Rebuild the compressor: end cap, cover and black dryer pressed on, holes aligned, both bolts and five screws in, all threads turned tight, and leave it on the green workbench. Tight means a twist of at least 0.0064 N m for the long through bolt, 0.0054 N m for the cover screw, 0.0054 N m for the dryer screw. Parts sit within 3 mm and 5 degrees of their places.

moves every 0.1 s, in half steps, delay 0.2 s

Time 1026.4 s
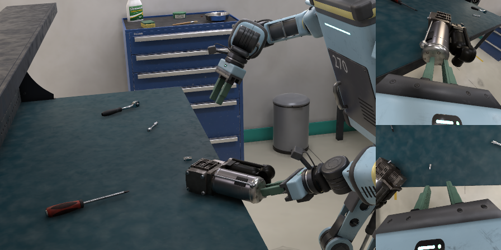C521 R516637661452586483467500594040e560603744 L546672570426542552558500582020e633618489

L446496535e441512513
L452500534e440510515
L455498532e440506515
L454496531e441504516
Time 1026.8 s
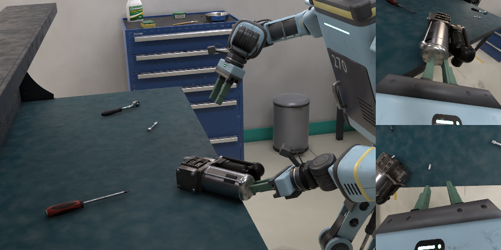C521 R515637662453586483467500594040e560603744 L537672576425541552558501582020e620620491

L450496533e440502518
L449496535e439500520
L452496534e438500521
L448494536e439498524
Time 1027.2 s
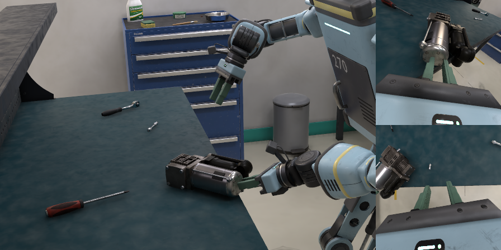C521 R516637662452586483467500594040e560603744 L531672581425541552558501582020e612620493

L449498535e443500524
L455496529e452496522
L465498523e458494519
L474494517e471494513
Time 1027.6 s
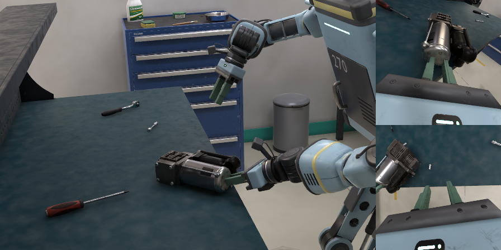C521 R516638662453586483467500594040e560603744 L522672587426541552558501582020e599619498

Le486500508
hold
hold
L505490496502500501500
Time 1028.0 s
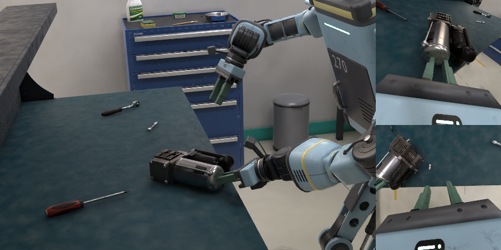C521 R516637662453586483467500594040e560603744 L519672589426542552558501582020e596618499

L520480486503500502540
L535468477
L544448470502500501500
L546428469
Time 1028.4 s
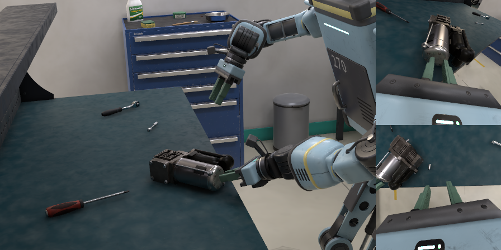C521 R515638662453586483467500594040e560603745 L521669588425540553558500582025e599617498

L548418470e531424456
L546412469e530412457
L544418470e533416464
L527452481e524450479
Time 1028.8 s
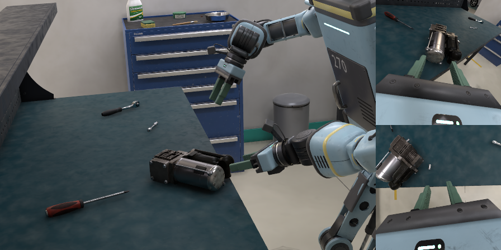C521 R515637662453586483467500594040e560602744 L532652580425540553558500582060e608600486

L509484493
hold
L497500501
hold
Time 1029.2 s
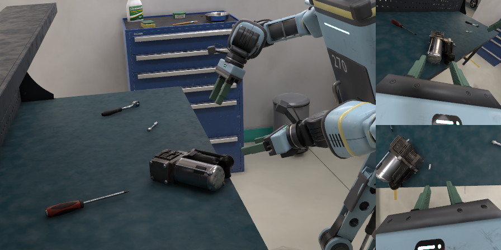C521 R515637662453586483467500594040e560603744 L537643576425540553558500582060e611594483

hold
hold
hold
hold
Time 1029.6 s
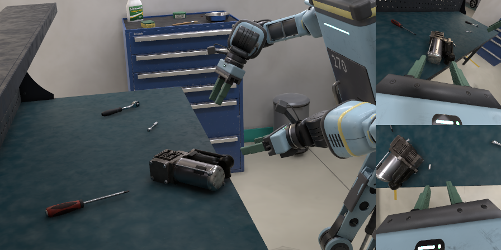C521 R515638662453586483467500594040e560603744 L537643576425540553558500582060e611594483

hold
hold
hold
hold
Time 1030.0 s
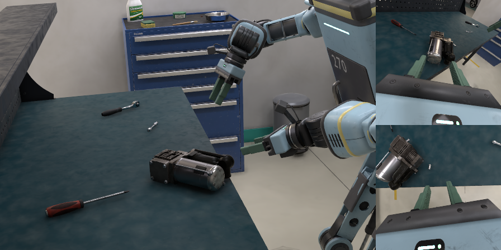C521 R515637662453586483467500594040e560603744 L537643576425540553558500582060e611594483

done
